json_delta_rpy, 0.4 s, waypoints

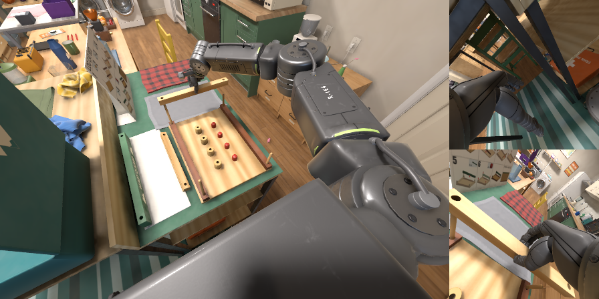R 709 -202 1009, 4 2 -100, 100 -2 4, 20, tips 13 23 104, 20 55 106, 5 55 105, -8 36 47, -19 35 43. L 141 321 716, 0 0 -100, -100 0 0, 81, tips 13 10 103, 18 -89 104, 3 -90 105, -11 -90 102, -24 -88 86. Base. Camera 115 -33 1431, 50 -26 -83, -47 -88 0

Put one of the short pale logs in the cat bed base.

{"right": {"position": {"x": -0.5, "y": -0.1, "z": -8.2}, "rotation": {"roll": 0.3, "pitch": 0.1, "yaw": 0.0}, "grip": 0.06, "thumb": {"thumb_x": 3.8, "thumb_y": 34.3, "thumb_z": -16.5}, "index": {"index_x": -2.5, "index_y": -20.2, "index_z": -8.0}, "middle": {"middle_x": -0.8, "middle_y": -17.0, "middle_z": -8.0}, "ring": {"ring_x": -0.1, "ring_y": -0.7, "ring_z": 0.6}, "little": {"little_x": 0.3, "little_y": 0.0, "little_z": -0.1}}, "left": {"position": {"x": 0.0, "y": 0.1, "z": 0.0}, "rotation": {"roll": 0.0, "pitch": -0.1, "yaw": 0.0}}}
